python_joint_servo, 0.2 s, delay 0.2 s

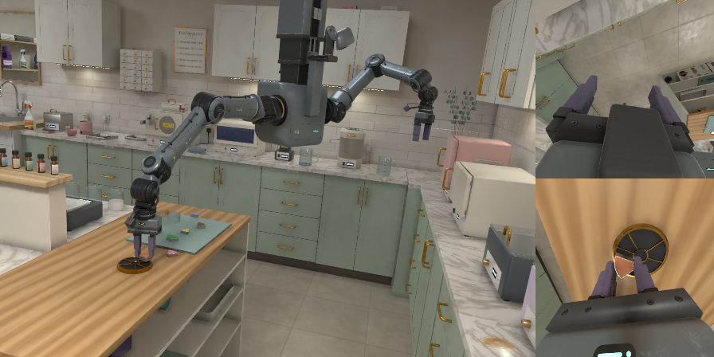R joints 121 74 142 57 10 41 -24, 152 -835 930, 0 1 -100, -73 -68 0, 33. L joints -7 134 5 107 -70 40 120, 400 473 1279, 0 0 -100, 0 -100 0, 94. Torso joints 609. Base. Camera 1311 -1505 1506, -67 70 -23, 71 70 8
right.servo_j([2.112, 1.296, 2.483, 0.991, 0.174, 0.724, -0.418])
right.gripper.move(0.033)
left.servo_j([-0.131, 2.343, 0.093, 1.876, -1.213, 0.695, 2.097])
left.gripper.move(0.094)
torso.move(0.609)
base.move(0.000, 0.000, 0.000)

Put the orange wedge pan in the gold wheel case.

right.servo_j([2.096, 1.301, 2.502, 0.988, 0.169, 0.721, -0.421])
right.gripper.move(0.001)
